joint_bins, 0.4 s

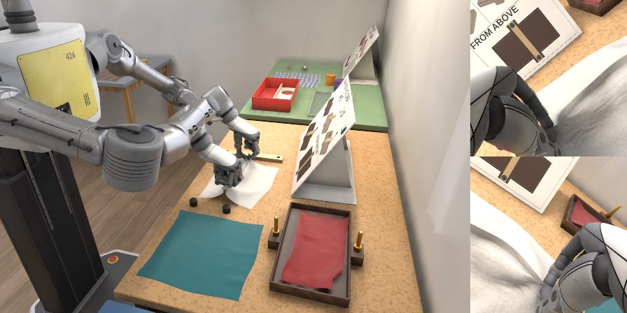R joints 75 17 -79 97 -143 90 -81, 532 101 42, 1 0 -100, 100 -5 1, 0, tips 18 43 122, 20 58 122, 7 49 67, -12 47 60. L joints 12 52 -33 128 21 -75 52, 540 295 32, 1 0 -100, -100 5 -1, 0, tips 19 -44 122, 19 -59 123, 7 -49 68, -11 -46 60. Torso joints 719. Base. Camera 809 -685 627, -26 82 -50, 96 29 -3

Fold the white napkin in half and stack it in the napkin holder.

129 128 129 128 130 129 128 0 128 128 128 128 128 128 128 128 128 128 128 128 131 130 130 132 132 123 129 0 128 128 128 128 128 128 128 128 128 128 128 128 128 128 128 128
